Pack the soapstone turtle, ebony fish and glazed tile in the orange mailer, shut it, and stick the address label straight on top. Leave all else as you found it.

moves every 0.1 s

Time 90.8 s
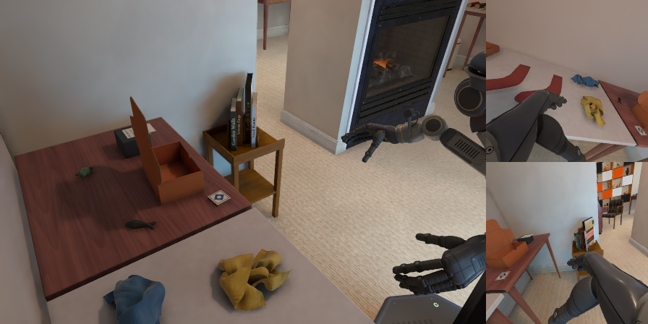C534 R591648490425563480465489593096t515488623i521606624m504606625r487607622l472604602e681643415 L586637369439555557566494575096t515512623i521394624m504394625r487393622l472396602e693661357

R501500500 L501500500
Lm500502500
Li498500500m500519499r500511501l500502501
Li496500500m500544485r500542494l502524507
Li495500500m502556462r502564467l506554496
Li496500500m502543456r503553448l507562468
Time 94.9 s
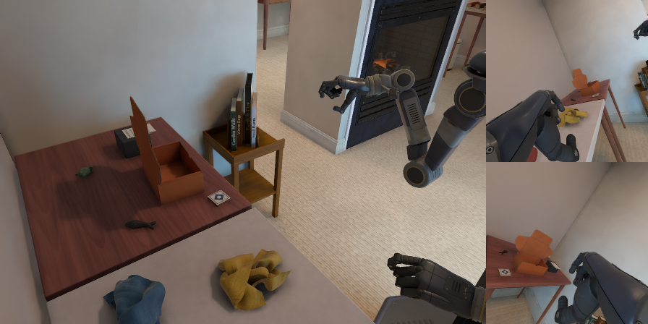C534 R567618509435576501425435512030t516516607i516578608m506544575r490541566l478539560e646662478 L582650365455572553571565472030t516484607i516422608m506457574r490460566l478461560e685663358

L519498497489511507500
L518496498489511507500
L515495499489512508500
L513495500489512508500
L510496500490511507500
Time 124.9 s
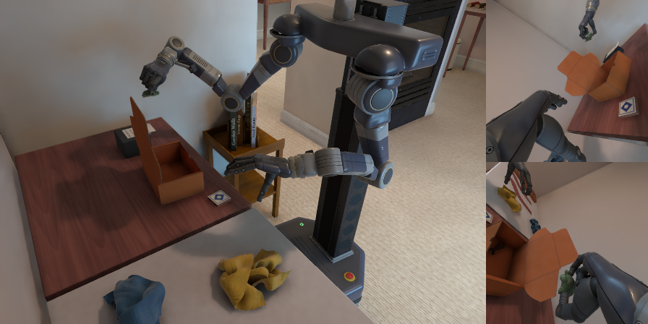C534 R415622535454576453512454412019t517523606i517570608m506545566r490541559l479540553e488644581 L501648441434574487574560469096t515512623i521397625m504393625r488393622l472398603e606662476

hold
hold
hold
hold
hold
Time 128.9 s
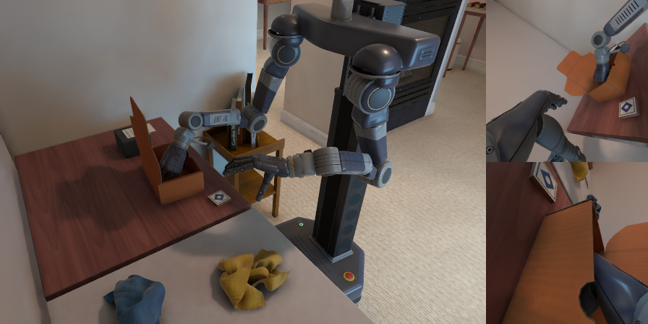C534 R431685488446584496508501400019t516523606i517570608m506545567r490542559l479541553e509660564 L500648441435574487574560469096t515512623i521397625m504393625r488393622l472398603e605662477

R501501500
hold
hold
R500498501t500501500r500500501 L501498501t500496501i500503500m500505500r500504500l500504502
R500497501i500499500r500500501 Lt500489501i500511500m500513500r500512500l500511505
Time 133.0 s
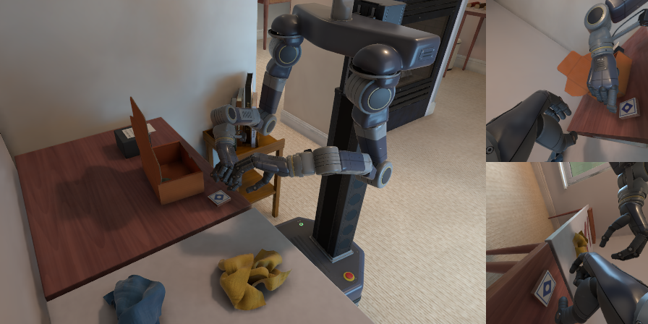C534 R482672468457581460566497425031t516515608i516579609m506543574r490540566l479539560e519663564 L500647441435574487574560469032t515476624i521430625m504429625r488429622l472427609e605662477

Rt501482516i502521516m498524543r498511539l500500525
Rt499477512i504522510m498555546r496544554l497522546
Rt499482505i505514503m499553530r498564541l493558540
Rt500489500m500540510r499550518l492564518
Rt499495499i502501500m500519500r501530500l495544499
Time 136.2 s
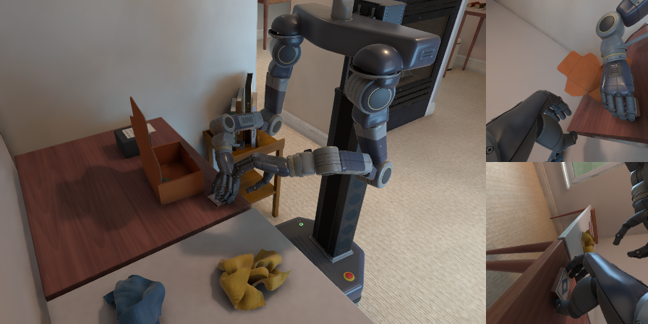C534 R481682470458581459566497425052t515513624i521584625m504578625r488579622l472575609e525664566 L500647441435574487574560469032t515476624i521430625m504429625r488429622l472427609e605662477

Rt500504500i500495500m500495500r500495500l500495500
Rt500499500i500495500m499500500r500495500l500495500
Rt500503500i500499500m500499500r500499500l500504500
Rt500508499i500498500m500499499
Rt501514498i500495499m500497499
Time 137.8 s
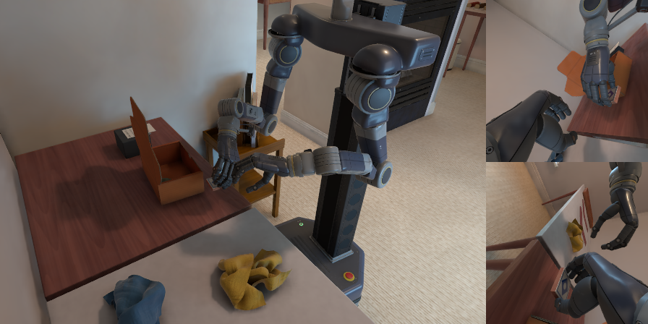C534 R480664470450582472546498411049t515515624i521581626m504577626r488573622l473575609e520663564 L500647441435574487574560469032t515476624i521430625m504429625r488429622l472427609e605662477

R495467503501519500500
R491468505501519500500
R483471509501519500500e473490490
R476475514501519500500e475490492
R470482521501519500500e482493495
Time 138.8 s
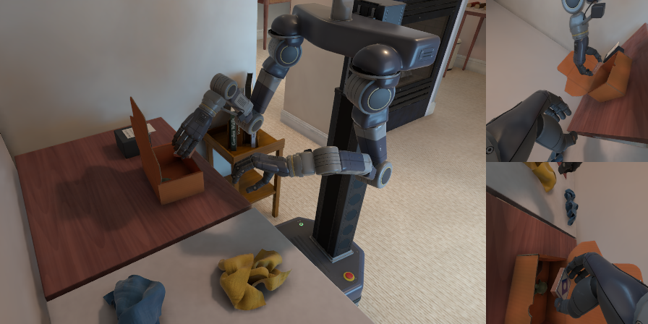C534 R451650491446583514477501403049t515515624i521581626m504577626r488573622l473575609e505658560 L500647441435574487574560469032t515476624i521430625m504429625r488429622l472427609e605662477

R463521528501518499500
R466523526501519499500
R470522523501519499500
R475521518501518500500
R481519513501518500500
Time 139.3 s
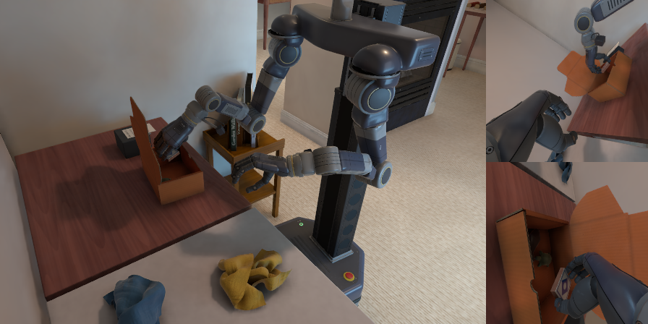C534 R434663504456584533445504417049t515515624i521581626m504577626r488573622l473575609e507659561 L500647441435574487574560469032t515476624i521430625m504429625r488429622l472427609e605662477

R487517509500518500500
R493516505500516500500
R497518502501512500500
R499524500501506500500
R501529500500502500500
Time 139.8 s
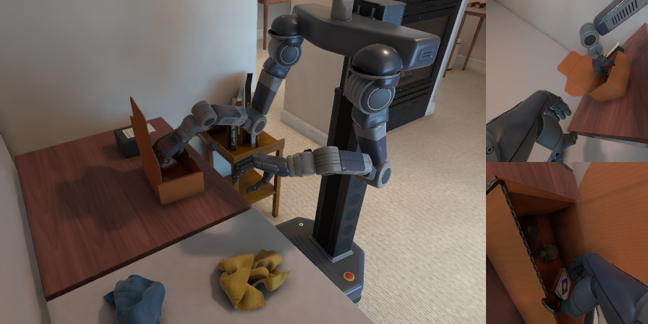C534 R431674506465583543428505431049t515515624i521581626m504577626r488573622l473575609e508660559 L500647441435574487574560469032t515476624i521430625m504429625r488429622l472427609e605662477

R501524501
R501515501
R501507500
hold
hold
hold
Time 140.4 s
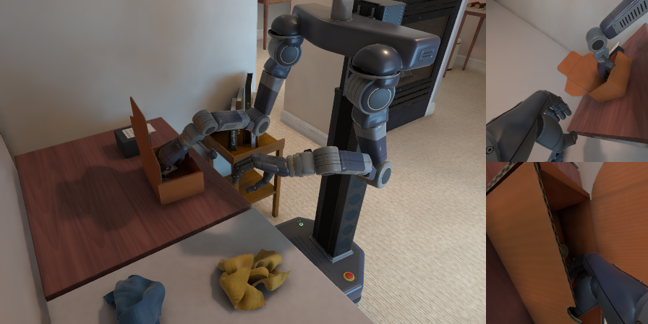C534 R431680506465584542428505431049t515515624i521581626m504577626r488573622l473575609e512661560 L500647441435574487574560469032t515476624i521430625m504429625r488429622l472427609e605662477

R501498501t500506500i500497500m500497500
R501497501t500499500i500499500m500499500
Rt500498500i500502500m500502500r500502500l500502500
R500497500t500497500i500503500m500503500r500503500l500503500
R501489500t500497500i500504500m500505500r500505500l500505500
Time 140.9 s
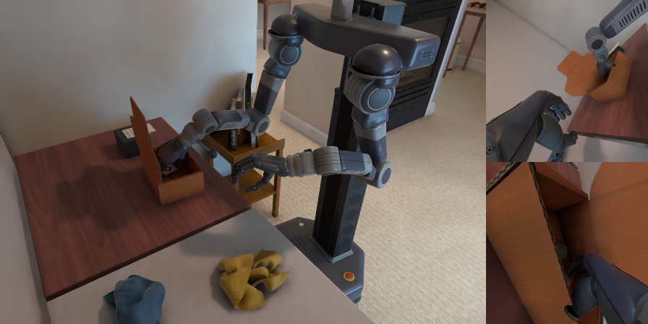C534 R431679506465584542428505431054t515513625i521584626m504579626r488575622l473577609e512661560 L500647441435574487574560469032t515476624i521430625m504429625r488429622l472427609e605662477

R501480500t500494500i500505500m500507500r500510500l500510500
R501473501t500496500i500501500r500510500l500507500
R501469501499499501500e486494499
R501465504495498502500l500503500
R502463509493498503500
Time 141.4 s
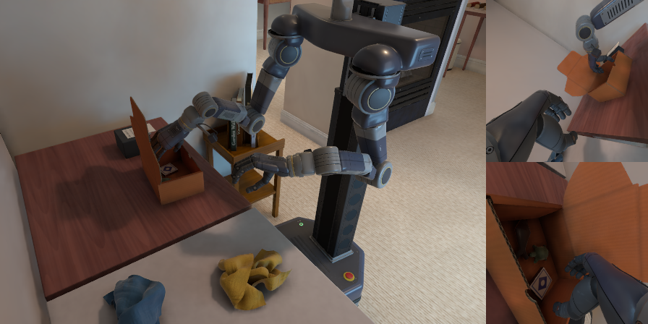C534 R431665506463584539429501430062t515508625i521586626m504585626r488586622l473586609e507659560 L500647441435574487574560469032t515476624i521430625m504429625r488429622l472427609e605662477

R509468512493498503500l500502500
R519475512493498504500
R529480513492498506500
R535482513491497507500
R531486511492498506500
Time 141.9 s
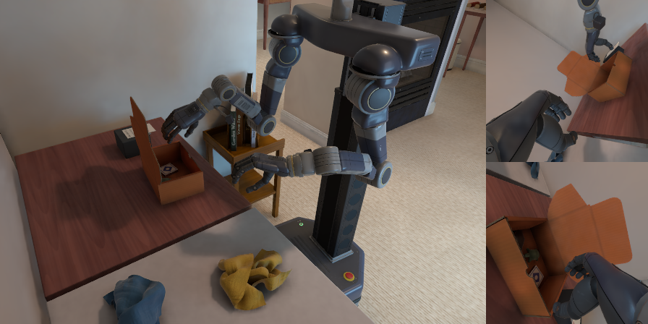C534 R444650513452585522434482427062t515508625i521586626m504585626r488586622l473588609e518663564 L500647441435574487574560469032t515476624i521430625m504429625r488429622l472427609e605662477

R523491507495499504500
R512496504498499502500
hold
hold
hold
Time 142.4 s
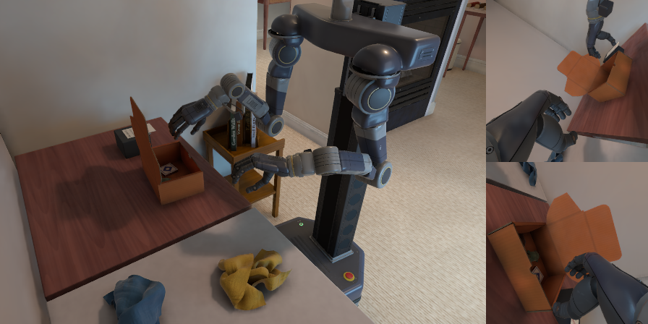C534 R448649514450584519435478427062t515508625i521586626m504585626r488586622l473588609e526664565 L500647441435574487574560469032t515476624i521430625m504429625r488429622l472427609e605662477

R501500499496500498500t500504500i500498500m500495500r500496500l500497500 L492491503501499499500
R501501499492500496500t500512500i500490500m500488500r500488500l500489500 L481481505503498498500
R501502499489500494500i500490500m500487500r500488500l500489500 L470471507506498497500
R500502500486499493500t500511500i500489500m500494500r500489500l500490499 L464465509509497495500
R500501500485499492500t500503500m500495500l500497500 L461462509513497493500
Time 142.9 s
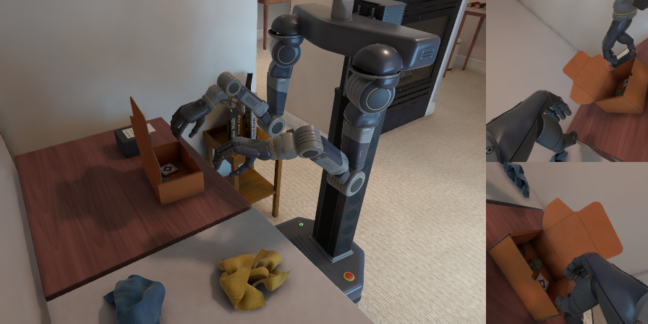C534 R448650513458591502433471432038t515520625i521574626m504573626r488573622l473575609e528665565 L486634445440580493579557479032t515476624i521430625m504429625r488429622l472427609e582665472

R501500500484499492500t500503500i500495500l500497500 L461462508515498492500
R501500500484499492500t500500499i500497499m500498499l500498500 L460461508515498492500
R500501501485499492500t500506499i500495499m500497499 L459461509514496491500
R500502501485499491500t500502500i500499500m500499500 L458462511512494490500
R500502501485499491500 L457463512509492489500
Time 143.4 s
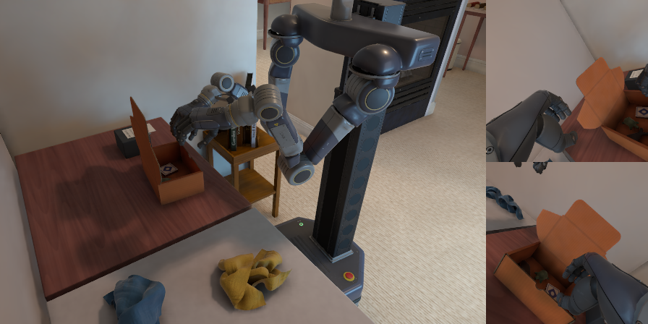C534 R448651512474593475429464440030t515524624i521569625m504570625r488571622l473573609e530665565 L463615450455589511589545499032t515476624i521430625m504429625r488429622l472427609e540650467

R500502501485499491500 L457464515506491488500
R501502500485498491500 L456467518504489488500
R501502500486498490500 L456473523501487488500
R500502500486499490500 L457480529499486489500
R500502501486499489500 L460488535496486490500
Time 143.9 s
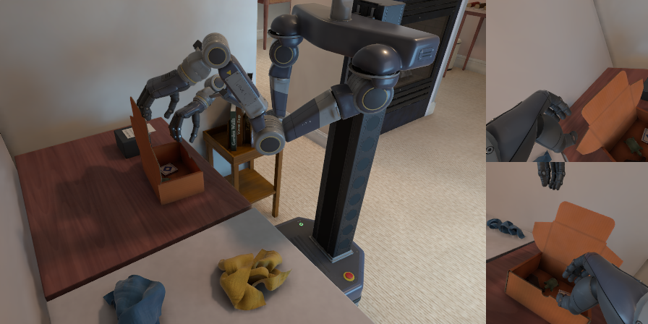C534 R449652511492586449423462448031t515523624i521570626m504570626r488571622l473573609e532665565 L440601462476597507595522522032t515476624i521430625m504429625r488429622l472427609e518625470

R500503501486498489500 L463495538494486491500
R500503500487498490500 L467500537494485492500
R500502500487499490500 L471503534495485493500
R500501501489499492500 L480504524498487494500
R500501501491500494500 L489504513500491495500
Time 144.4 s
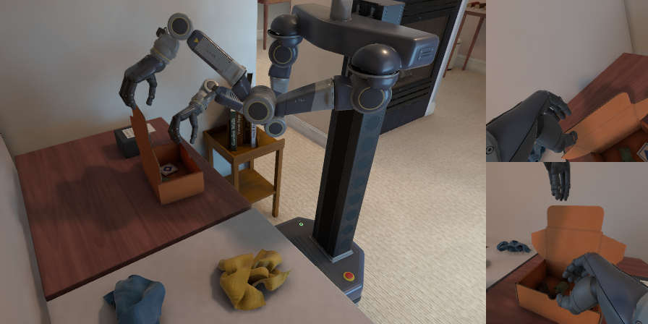C534 R448653511508572431418465455031t515523624i521570626m504570626r488571622l473573609e532665565 L425602478491600495589510545032t515476624i521430625m504429625r488429622l472427609e512605481

R501500499495500497500 L496503505501496498500
R502500499 L500501501500499500500
hold
L501500500
R501500500t500504500i500495500m500495500r500495500l500496500 L501502500t500496500i500504500m500504500r500505500l500504500
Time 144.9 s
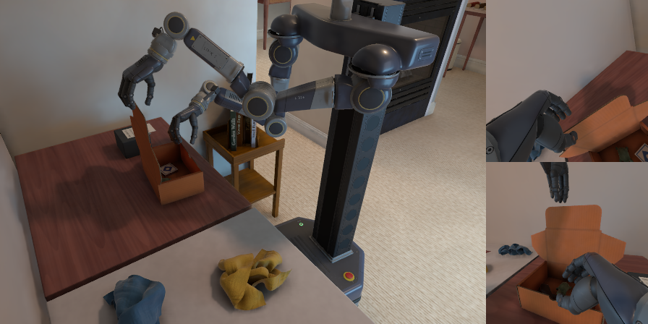C534 R449653511509570429417466456031t515523624i521570626m504570626r488571622l473573609e532665565 L424602478492600495588509547032t515476624i521430625m504429625r488429622l472427609e512602482

R501506499t500505500i500494500m500494500l500495500 L501508500501500499500t500495500i500505500m500505500l500505500
R502513499t500505500i500494500m500494500r500495500l500495500 L501515499502500498500t500495500i500505500r500506500l500505500
R502516499t500505500i500494500m500494500r500495500l500495500 L501519498t500495500i500505500m500505500r500506500l500505500
R502517499t500505500i500494500m500494500r500495500l500495500 L502520498501500498500t500496500i500505500m500505500r500506500l500505500
R501517499i500494500m500494500r500495500l500495500 L502520499501500498500t500496500i500505500m500505500r500506500l500505500
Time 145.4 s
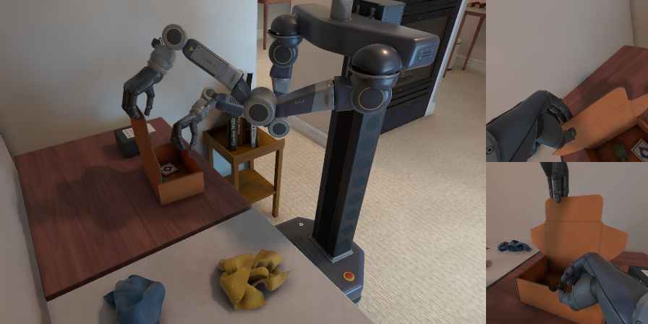C534 R449661510509570429417466456014t515531625i521560626m504560626r488562622l472564609e535665564 L424612478496600497588505547017t515469624i521438626m504437625r488439622l472436609e513607481

R502517499t500505500i500493500m500494500r500494500l500495500 L501518499502500499500t500496500i500506500m500505500r500506500l500506500
R502516500t500505500i500493500m500494500r500495500l500495500 L501510499501500499500t500496500i500506500m500505500r500506500l500505500
R501515500t500505500i500493500m500494500r500494500l500495500 Lt500496500i500506500m500505500r500506500l500506500
R501509500t500505500i500497499m500495499r500494500l500495500 L502499500t500495500i500506500m500505500r500506500l500506500
Rt500505500r500494500l500495500 Lt500495500i500506500m500505500l500506500
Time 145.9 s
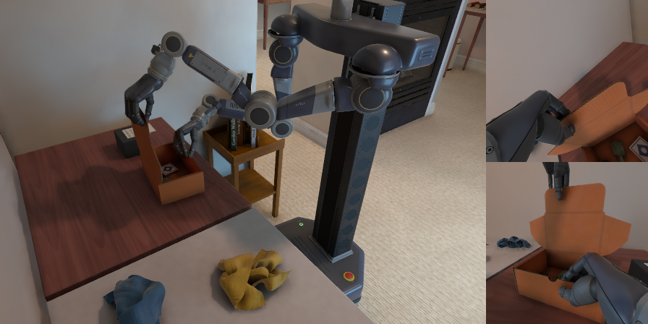C534 R449667510508570429418465455001t515537625i521554626m504552626r488554622l473558609e538665564 L424616478497600499588503547003t515463625i521446626m504445625r488447622l472444609e513609481

Rt500504499i500493498r500492500l499491500 Lt500495500m500505500
Rt501510496i500489497m501497499 Lt500496499i500503499m500500499r500502499l501505500
Rt501517492i499485494m501495497 Lt501489496i499506497m500501499r500503498
Rt502520491i498484493m501495497l498498500 Lt502482492i499509495m500502497r500504498
R501502501499501498500t502521492i498485494m500495498l497500500 Lt502480491i499510495m500504498
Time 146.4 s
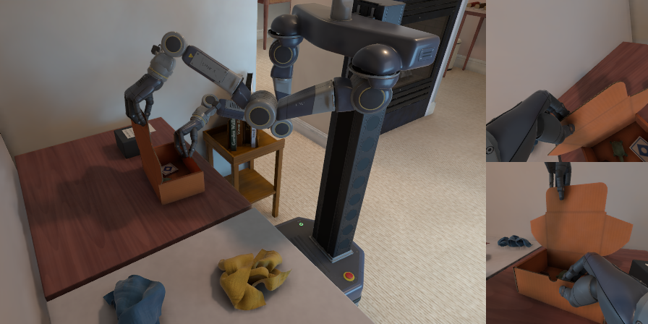C534 R449667510509571430418465454000t516539624i520552626m504550624r488547622l474550610e538665564 L424616478497600499588503547000t515462624i521448625m504447624r487448622l472449610e513609481

R501502501 Lt502480492i499511496r501503499l501502499
hold
Rt502519493r501497498
hold
Ll500502499
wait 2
Rt502519492r500498499l496500500 L503499500498500505500
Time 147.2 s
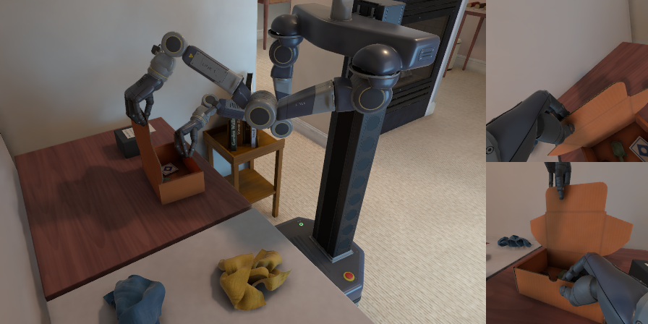C534 R449667510509571430418465455000t516539624i521553626m504550625r488547622l474551609e538665564 L424616478497600499588503547000t515462624i520449626m504448624r488449622l471449609e513609481

L505499501496500509500
L507499503494499512500
L507500504492499515500
L508501504491499516500
L508501504491499516500
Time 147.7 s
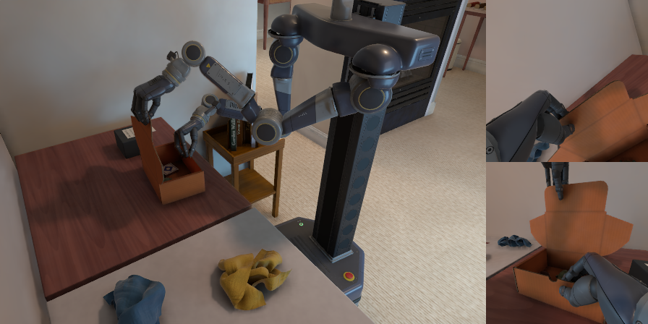C534 R449667510509571430418465454000t515538624i521552626m504549625r488547622l474551609e538665564 L426616479477597488585526545000t515462624i520449625m504448624r488449622l471448610e519625481

L508501504492499516500e519530500
L508502504492500516500i500509496l502504499
L508502504492499516500
Rm501496498l495500500 L508503503492499516500
L508504503492499516500m501502499l503506498
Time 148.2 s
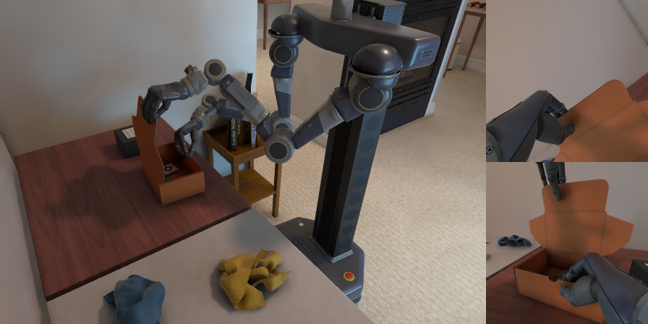C534 R449667510509571430418465454000t515538624i521552626m504549625r488547622l474551609e538665564 L429616481450583474573556539000t515462624i521449625m504448624r488448622l471446611e530641479

L508505503491499517500
L509506503491499517500
L509507504492498517500
L509509504492498517500
L509512503492499517500
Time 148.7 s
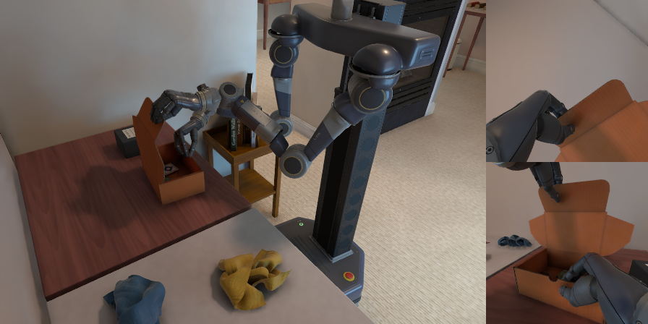C534 R449667510509571430418465454000t515538624i521552626m504550625r488547622l474551609e537665564 L434618483427557461550582526000t515462624i521449625m505448624r488448622l472446611e543652475

L507517502493499517500
L505522501493499515500
L503527500494499512500
L502527500497499509500
L500519499499499505500
